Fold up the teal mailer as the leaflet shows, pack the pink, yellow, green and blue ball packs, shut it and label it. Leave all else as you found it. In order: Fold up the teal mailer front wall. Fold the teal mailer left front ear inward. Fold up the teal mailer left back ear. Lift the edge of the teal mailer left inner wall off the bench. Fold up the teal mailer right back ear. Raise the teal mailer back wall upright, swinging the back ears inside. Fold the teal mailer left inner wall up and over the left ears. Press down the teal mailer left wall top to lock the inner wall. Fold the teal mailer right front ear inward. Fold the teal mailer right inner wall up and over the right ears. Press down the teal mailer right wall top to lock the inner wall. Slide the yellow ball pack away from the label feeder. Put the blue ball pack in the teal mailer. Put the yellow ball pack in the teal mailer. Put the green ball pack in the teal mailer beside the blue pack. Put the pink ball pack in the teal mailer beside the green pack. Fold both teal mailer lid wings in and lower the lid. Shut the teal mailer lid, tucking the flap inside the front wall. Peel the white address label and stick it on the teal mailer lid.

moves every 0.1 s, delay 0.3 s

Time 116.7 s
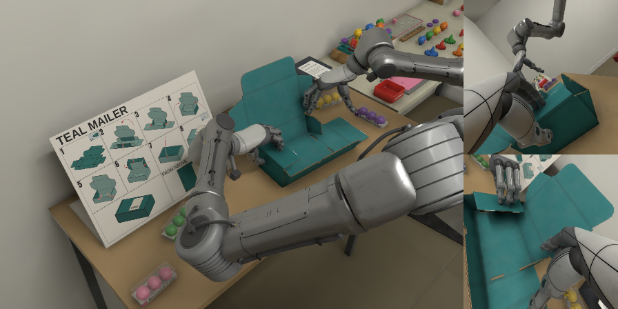C543 R575702514510599496404510526104t508485630i525613635m506618632r489618629e680662497 L527712477540585535429553454045t514480634i525419635m506418635r489419632e492665366

Rt500499500
hold
R500500500
R500501500 Lm500505500
R500501499
R500500499
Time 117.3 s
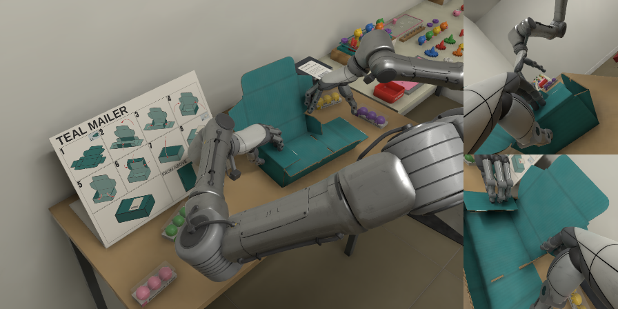C543 R575702514510599495407511534104t508485630i525613635m506618632r489618629e680664496 L527712478540584535429553454045t514480634i525419636m506418636r489419632e492665366

hold
hold
R504508499500501500500
R508515498500502500500
R507514498
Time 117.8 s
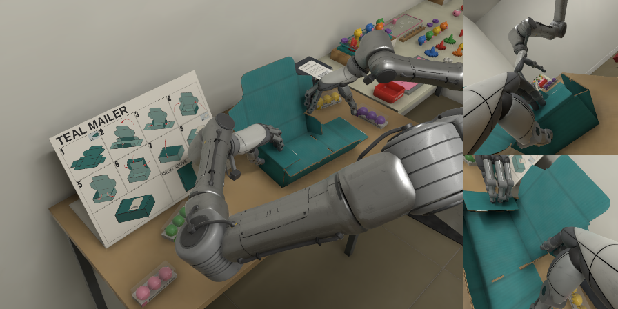C543 R575703514510599495407511534104t508485630i525613635m506618632r489618629e680664496 L527712478540584535429553454045t514480634i525419636m506418635r489419632e492665366

R504510498
R502507497
R503506496500501500500 Li499503499m500505500
R504507492500504499500m500499501
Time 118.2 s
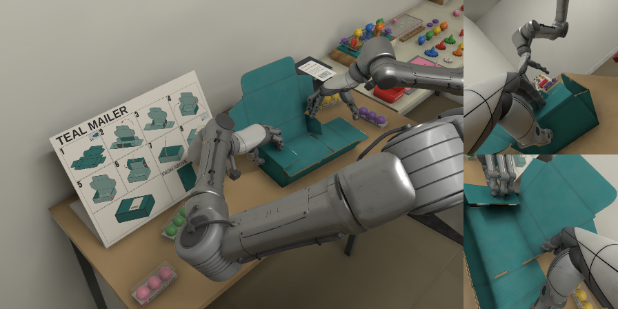C543 R577708513510599495407511536104t508485630i525613635m506618632r489618629e682667493 L527712478540584535429553454045t514480634i525419636m506419635r489419632e492665366

R505506489500506498500m500497502
R505506487499506498500m501494503
R505507487498507498500m501493503 Li500503500
R505507487498507497500m501492503
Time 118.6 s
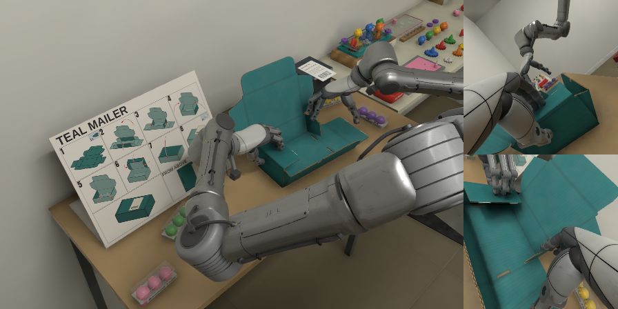C543 R578709512508600496408509538104t508485630i525613635m506622631r489618629e683669491 L527712478540585535429553454045t514480634i525419635m506419635r489419632e492665366

R504508488498506497500
R501507490498508498500m500493502
R499506492498510498500m500493502 Lm501506500
R498506492498510497500m501492502
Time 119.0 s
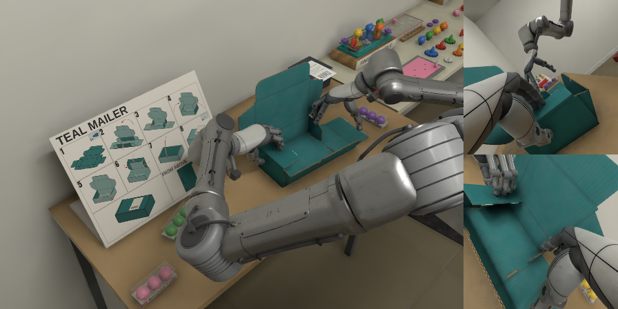C543 R579710506508600495413509549104t508485630i525613635m507620632r489618629e684674486 L527712477540585535429553454045t514480634i525419635m506419635r489419632e492665366

R497506493499510497500
R497507493499510499500m501493502 Li500503500
R498508493500510500500
R499508493501509500500
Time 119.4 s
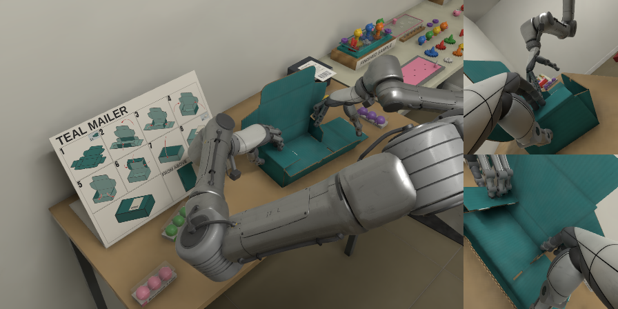C543 R578710503506600495420508559104t508485630i525613635m506619632r489618629e682677483 L527712478540585535429553454045t514480634i525419635m507418635r489419632e492665366

R499509493502509501500m500493503
R497512493504509504500
R497514492507509506500t500501500i500504498m500491503
R495513492507508505500
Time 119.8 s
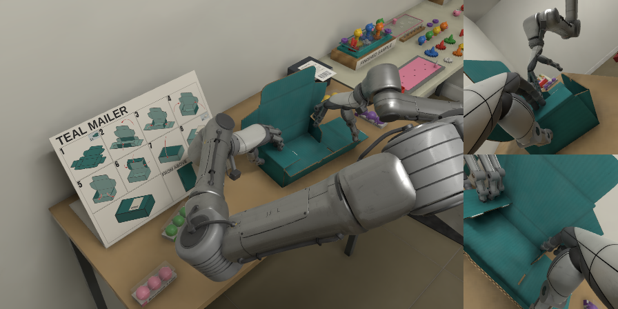C543 R577711501503600498429504571104t508485630i525613635m507619632r489618629e679682478 L527712478540584535429553454045t514480634i525419635m507418635r489419632e492665366

R492511494504508503500t500502501i500503498m500489503r500499501
R490508496500508501500m500489503
R489506496498507499500t500499500i500503499m500492502 Lm500507500
R488506497497507498500t500507502i500497501m500495501r500496502
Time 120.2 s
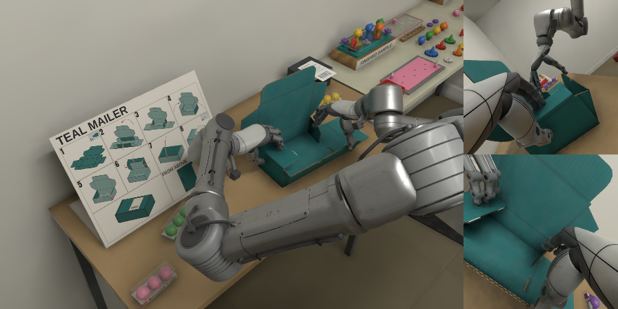C543 R574714498493599510440488579104t508485630i525613635m507619633r489618629e679688469 L527712478540585535429553454045t514480634i525419635m507418635r489419632e492665367

R488505499497508498500t500514503i500494502m500494501r500493502
R487505500497508499500t500523505i500490503m500492502r500493501
R487504500497507499500t500526504i500490502m501489502
R492503500498505499500t500525504i500491502 Li500502500
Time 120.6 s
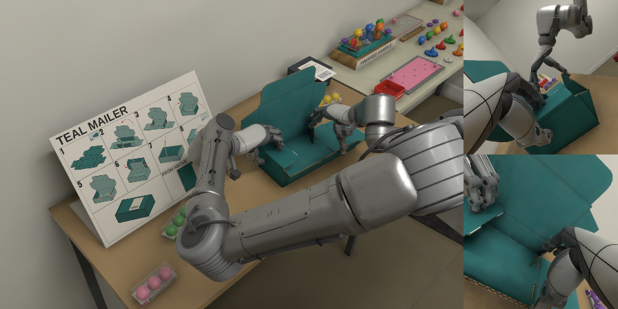C543 R569714497492599514451484586104t508483630i524610636m506619633r489615631e669692463 L527712478540585535429553454045t514480634i525420635m506419635r489419632e492665367

Rt500522503m501488502 Lm501505500
Rt499492500i500511497m500499501r500501500 Lm501505500
Rt497483497i500516496m500504501r500505500 Li500502500m501504500
Rt497481496m500505500r500505499
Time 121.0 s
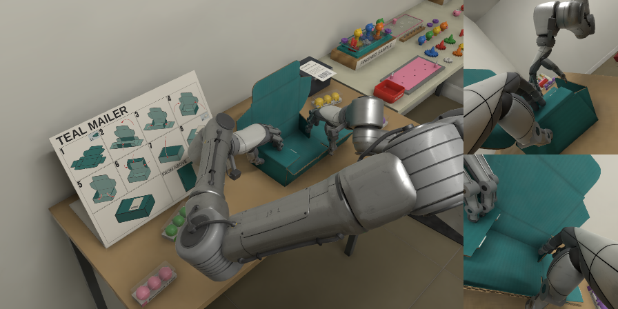C543 R565715496494599513457485589088t510501634i524599638m507611634r489609631e664693462 L527712478540585535429553454044t514480634i525420635m506420635r489419632e492665367

Rt499491498
Rt500499500 Li500502500
Rt500503501r500501500 L501499500500500500500m501504501
Rt500503501
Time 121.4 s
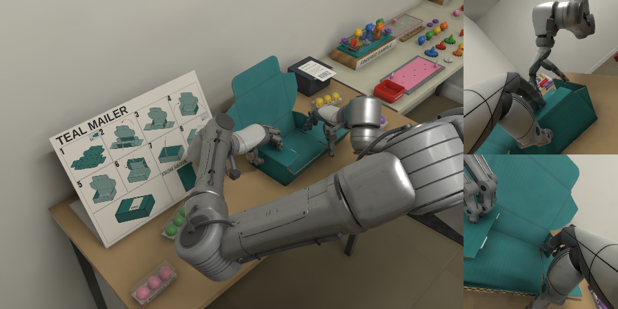C543 R565715497494599512458486590104t509488632i524611635m507613635r489613631e664693462 L527712478540585535429553454044t514480634i525419636m506419635r489419632e492665366

Li500501500
Li500499500
Li500498500m499501500
L502502498
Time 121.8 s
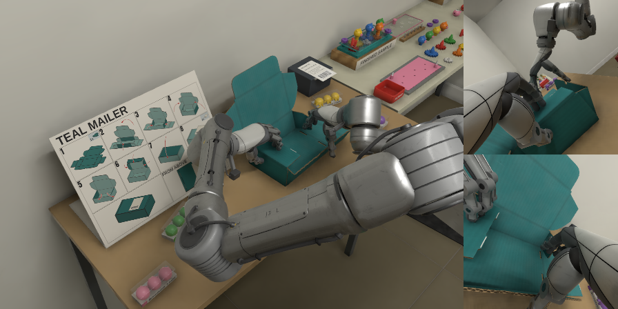C543 R565715497494599512458487590104t508488632i525613635m507614634r489615630e664693462 L527711478541584536430554454043t514480634i525421636m507421636r489419632e492665366

L503504498499500501500m499500499
L503505497498501501500
R502499499501500501500 L502505497
L502504498m501501500
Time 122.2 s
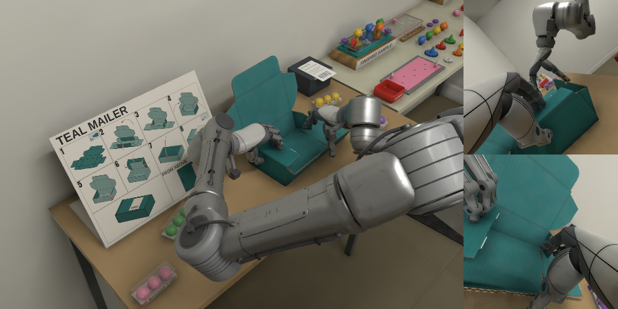C543 R565715497494599512458487590104t509488632i525613635m507614634r489615630e664693462 L527711478540584536429553454044t514480634i525419636m506421636r489419632e492665366

R501500500500500500500 L502504498499500500500
hold
L502503499
R501492499t500498499i500503499m500502499r500502499 Lm501502501
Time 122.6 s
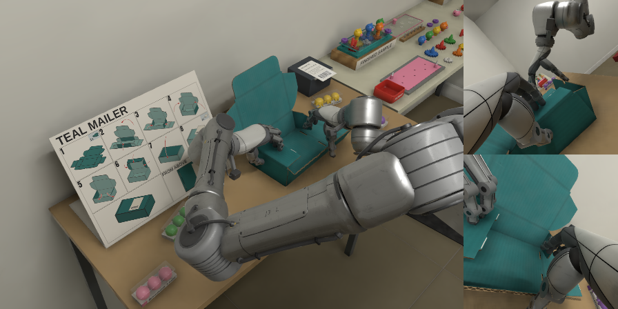C543 R565715497494599513458485590104t509488633i525613635m507614634r489615630e664693461 L527712478540585535429552454045t514480634i525418636m506419635r489419632e492665366

R503475499499499500500t499494497i500506497m500506497r500505497 L502501499i500502500
R504467503498496498500t499491495i501512494m500509495r500508495 L502500499m501502501
R503476511495491496500i501512493r500507496 L502499499i500502499
R501487518492487495500i501510494m500504497 L502498499500499500500t500501500i500500499m500501500r500498500
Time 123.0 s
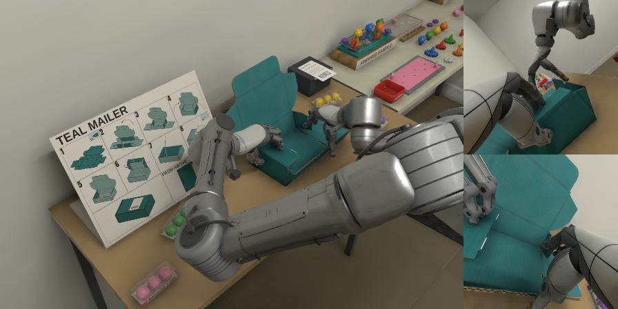C543 R565714497494599513458486590104t509488632i525614634m507615634r489615630e664693462 L527712478540585535429553453045t514480634i525418636m506418635r489419632e492665366

R501491522492485494500i500507496r500502499e502480532 L502499498501496499500i500498500
R501491522492485494500 L501499498502493498500m500499500
R500491522492485494500 L501499498502492498500
R499494520493488496500 L501499498502492498500
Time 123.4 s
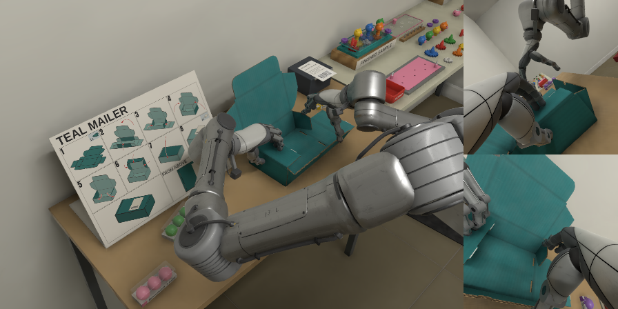C543 R566704502499600503444497583104t508479628i525623630m507623629r489624625e663686473 L528711478540585535430553452044t514480634i525420635m507420636r489418632e492665365

R498502514496494498500 L501499498502492498500m499500500
R498509509 L502499498502493498500
R497511506 L501499499
R498510505 Lm500500499
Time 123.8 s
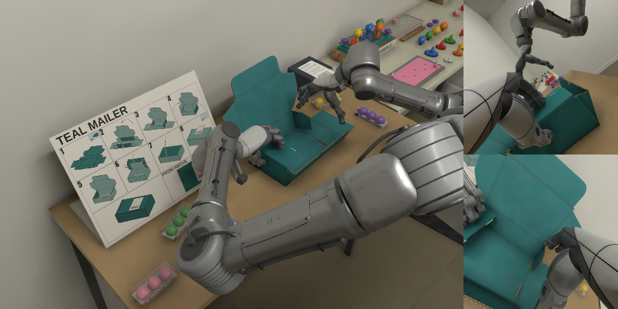C543 R566701510507600494430510570104t508479627i525623630m507624629r489624625e662680482 L527711477538583541437556447046t513481634i525418635m507418636r489417631e492667360

R499506503 L501500500
hold
hold
hold
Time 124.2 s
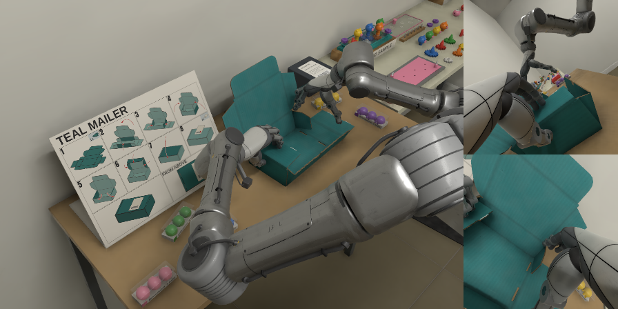C543 R564706513508599492429511569104t508479627i525623630m507624628r489624625e661679482 L527711477537581545441558444047t513481634i525418635m506418635r489417631e493668357

hold
Lm500500501
hold
R502498499
hold
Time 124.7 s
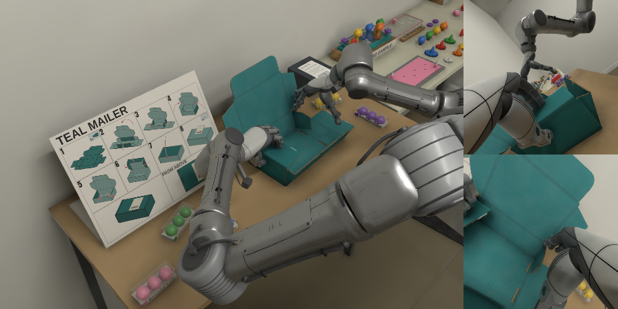C543 R564706513508599493429511569104t508479627i525623630m507624628r489624625e661679482 L527711477537581545441558444047t513481634i525418635m506418635r489417631e493668357

R501499500
hold
hold
R501503499
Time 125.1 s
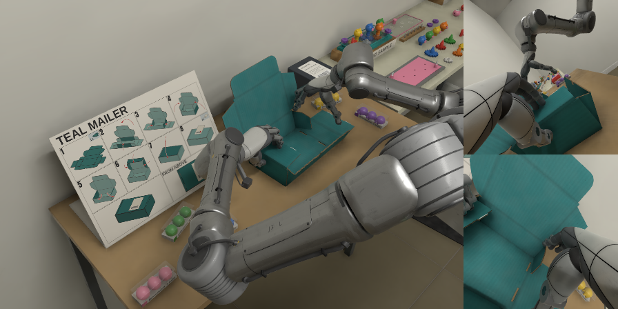C543 R564706513508599493429511569104t508479627i525623630m507624628r489624625e661679482 L527711477537581545441558444047t513481634i525418635m506418636r489417631e493668357

R502509498
R503510497
R504508497
R505505496
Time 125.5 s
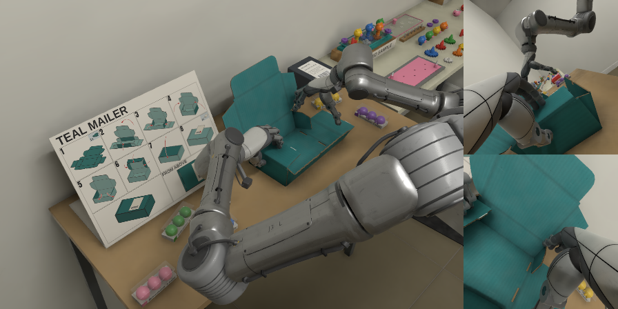C543 R564707513508599493429511569104t508479627i525623630m507624628r489624625e661680482 L527711477537581545441558444047t513481634i525418635m506418636r489417631e493668357

R507504494
R507504493m500497502
R507504493m500494503
R507505493m500492504 Lm500500499
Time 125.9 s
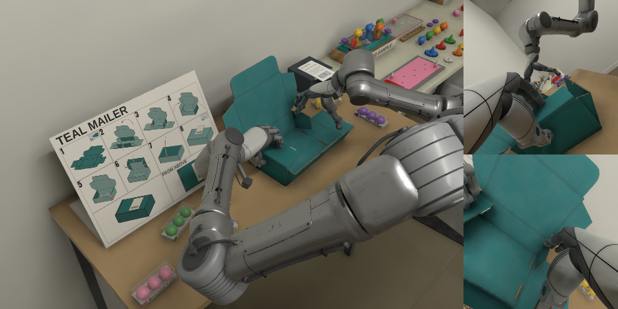C543 R566710512507600494429510570104t508479627i525623630m507628627r489624625e663681480 L527711477537581545441558444047t513481634i525418635m506418636r489417631e493668357

R507505493m500491504
R507506493m500490504
R507507494m500490503
R505506496 Lm500500501
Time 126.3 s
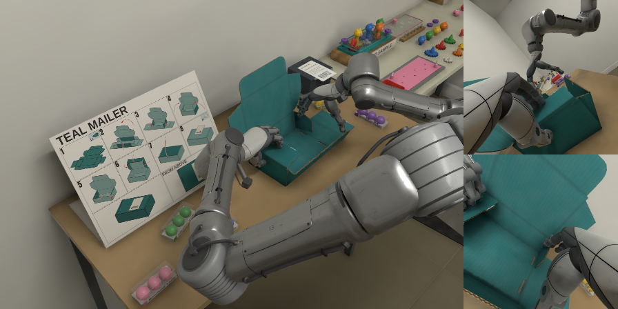C543 R568710509506600495429508570104t507479627i525623630m507629627r489624625e666683478 L528711477537581545441558444047t513481634i525418635m506417635r489417631e493668357

hold
hold
Rm500493503
R503505498499500499500t500499499i500502497m500494502r500501499
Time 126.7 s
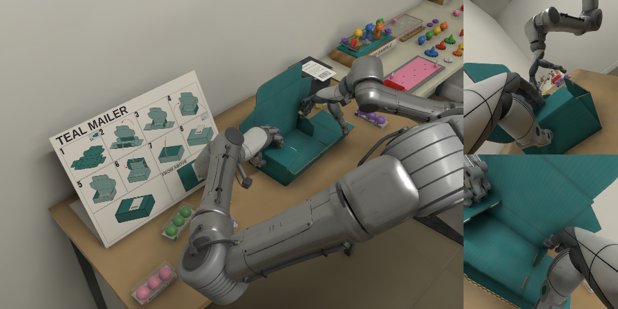C543 R569711508506600495429508570104t507479627i525623630m506624628r489624625e668684477 L528711477537581545441558444047t513481634i525418635m506417635r489417631e493668357

R504508497501500501500t500497499i500504496m500496501r500502498
R505510496502500503500i500502497
R505512496505500506500i500501498
R504513496507501507500
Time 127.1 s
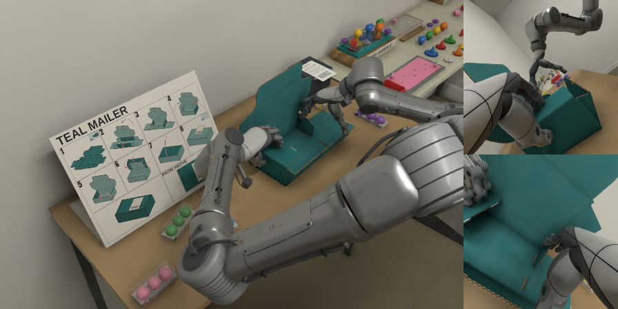C543 R569711508505600496429506570104t507479627i525625629m506625628r489625624e668684477 L527711477537581545441558444047t513481634i525418635m506418635r489417631e493668357

R502513496507504508500
R499512495507508507500
R496511494506512505500e492514476
R493508493504514503500t500503501i500498502m500494503r500498502
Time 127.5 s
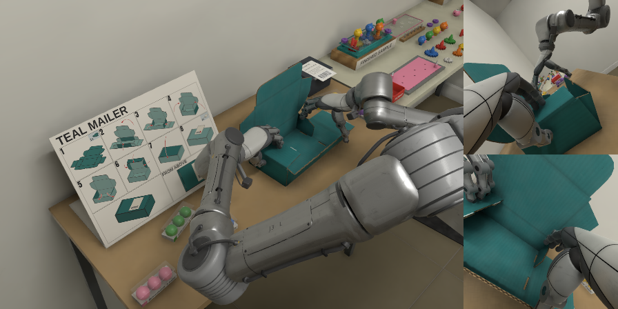C543 R570715507493599507430490571104t507476626i525626626m506627627r489626623e675688470 L528711477537581545441558444047t513481634i525418635m506418635r489417631e493668357

R492505495502514501500t500506502i500497501m500497501r500497502
R492502497500513500500t499515505i500492503m500494502r500495503 Lm500500499
R493501499499512500500t499512504i500494502r500496503
R494500500499510499500t499502500i500500501m500496501r500497502
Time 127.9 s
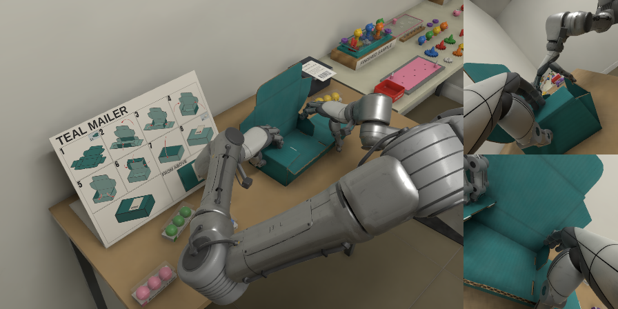C543 R567717505487597519445477580104t507478627i525625627m507627627r489625624e673694459 L528711477537581545441558444047t513481634i525418635m506418636r489417631e493668357

R496501499499508499500t499500499i500500501m500494503r500496503
R498501498499506499500t499499500 Lm500500501
R500501499499504499500t499501500
Rt499502501i500499501m499493503r500498501
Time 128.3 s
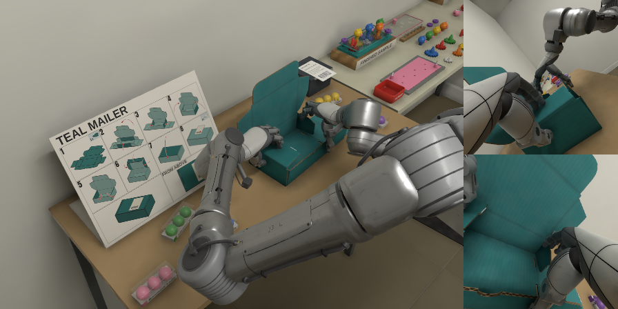C543 R564717505490597522460476588104t508486629i525621629m507627627r489620628e662697453 L527711477537581545441558444047t513481634i525418635m506418635r489417631e493668357

Rt499503501i500499501
Rt499502501
Rt499503501i500498501m499492503r500499501
Rt499503500
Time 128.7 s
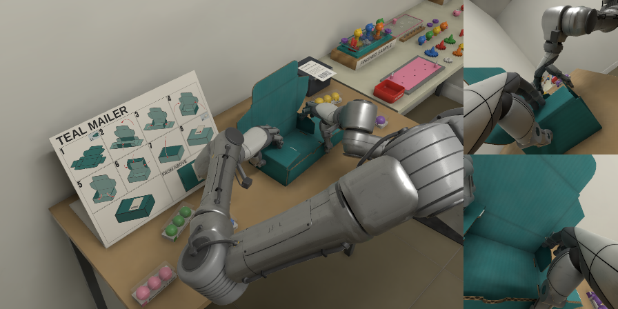C543 R563717505491597522463476590104t508486630i525619631m507627628r489617629e661697452 L527711477537581545441558444047t513481634i525418635m506418635r489417631e493668357

Rt499503500r500499500 L502500500499500501500t500502500i500498500m500499500r500498500
R501503500t499501500r500499500 L503502501497500502500m500498500
R501504500t499499500i500501500 L504505501495500504500t500501500i500499500m500499500r500499500
Rt499498499 L504507502492500507500e488484512
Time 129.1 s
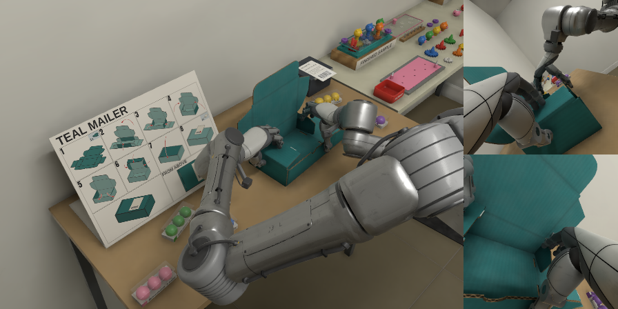C543 R563717505491597522463476590104t509488630i524617632m507625629r489616630e661697452 L527711477537581545441558444047t513481634i525418635m506417635r489417631e493668357

Rt499498499r500499500 L503507503490501509500t500498500r500503500
Rt499497499i500501499m500495502r500506496 L503506503489501510500t501493499i500503500m500502500r500506500
Ri500502499 L502506502488501511500t501491499i500504500
Ri500501500m500493503r500498501 L502506502489502511500t500493499i500504500m500503500r500504500
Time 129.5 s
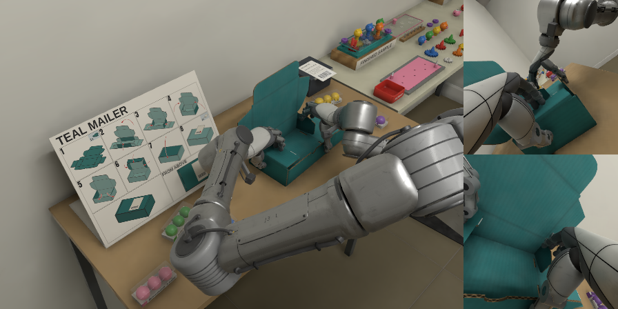C543 R563717504491597523463475590104t509487630i524618632m506626629r489615630e661697452 L528714477531588537437548439050t513482634i525416635m506416635r489416631e490664360

L502506501490502510500t500495499i500504499m500503499r500503500
Rr500495503 L501506501490502509500t500496499i500504499m500503499r500503500
L500506500491502508500t500496500
Ri500500499 L499505499494502507500t499498500i500502500
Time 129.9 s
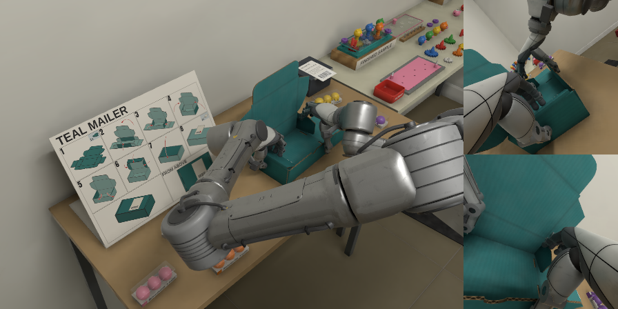C543 R563717504491597523463475590104t508484629i525620631m506626629r489617629e661697452 L528717478517596521430527434039t515474633i525419635m506418635r489422631e486657368

L499503498496503505500t499498500i500503500m500501500r500501500
Rm500493502 L499501498496504504500t500498499m500502500r500502500
L498500497498505503500t500498499
L497499496501506501500t499498500i500503500
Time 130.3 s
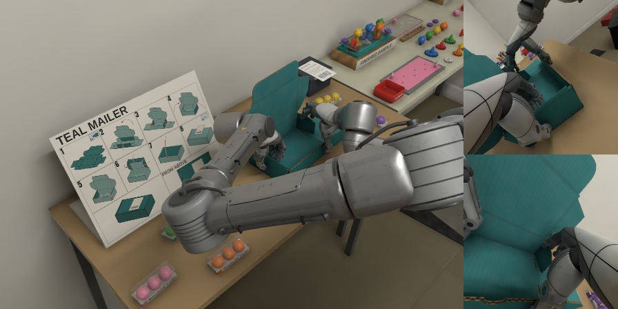C543 R563717505491597523463475589104t508484629i525619631m506626629r489614631e661697452 L527720477507599509425511434034t515471633i525422635m506421634r489424631e486654374

L497499496502506499500t499499501
L498499497502504499500t499499500m500501500
Rm500493503 Lt499499500i500505499
Ri500500501 Li500506499m500502500r500501500
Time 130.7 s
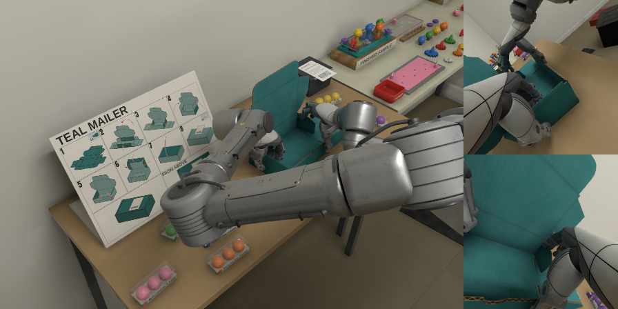C543 R563717505491597523463475590104t508484629i525619630m507626629r489614631e661697452 L526720476505600508420508440031t516469633i525420635m506422634r489426631e485652376

Lt499499500
Lt499499500i500506499r500501500
Lt499499500r500501500
Lt499500500
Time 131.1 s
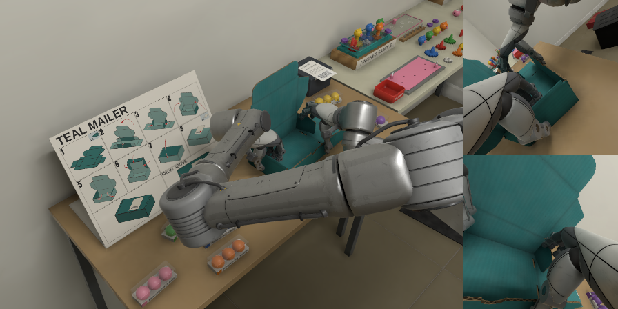C543 R563717505491597523463475590104t508484629i525620631m507626629r489614631e661697452 L526720476506599509419510442030t516468633i525421635m506423635r489427631e485652376

Lt499499500i499506500m500502500r500501500
Lt499499500
Lt499499500
Ri500500499 Lt499499500i500506499
Lt499500500
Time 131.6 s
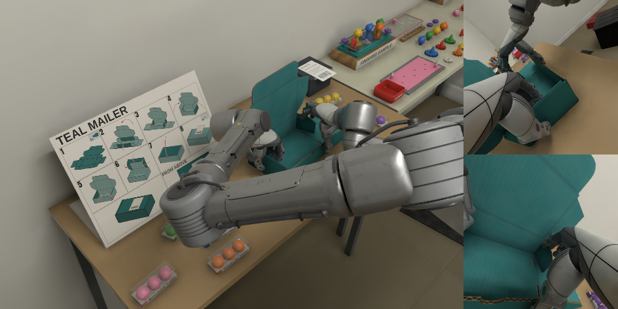C543 R563717505491597523463475590104t508484629i525619631m507626629r489614631e661697452 L526720476506599509419510442029t516467633i525421635m506424635r489428631e485652376

Lt499500500
Lt499500500
Lt499500500
Lt499500500
Lt499500500
Lt499500500
Lt499500500
Lt499500500
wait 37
L500499499
L500498499
L500497499
L500497499t500498499i500507499m500503500r500502500
L500497499t500498499
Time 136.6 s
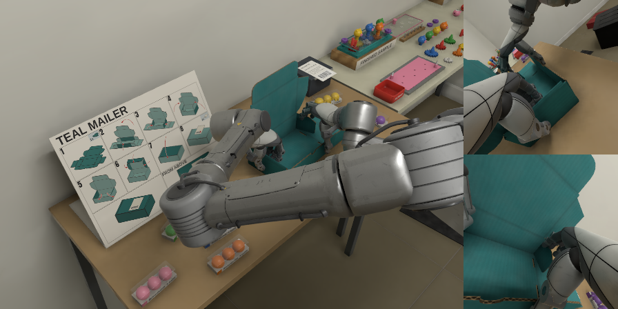C543 R563717505491597523463475590104t508484629i525619630m507626629r489614631e661697452 L526720476506599509419510442027t516467633i525422636m506425635r489428631e485652376

Lt500498500r500502500
Lt499499500
Rt500499499i500501500m500494501r500507496 Lt499499500i499506499r500501500
Lt500497500i499507499m500502500r500501500
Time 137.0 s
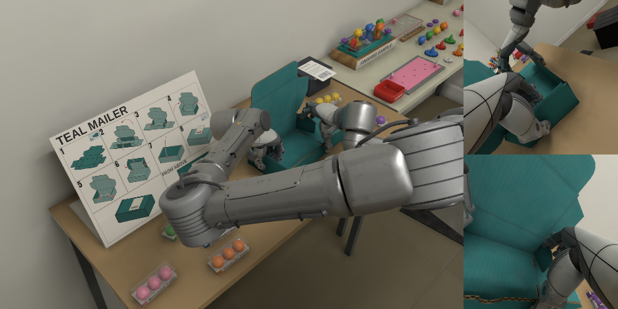C543 R563717505491597523463475590104t508484629i525619630m507626629r489614631e661697452 L526719475506599509419510442024t516465633i525424636m506426635r489430631e484652375

R502500500 L500500499t500496499m500503499
R503491499t500499500i500501500r500502499 L500502499t500494498i500508498r500501500
R504483499t500499500m499494503 L500504499t500493498i500509498m500503499r500502500
R503478499e496496508 L501506499t500492498
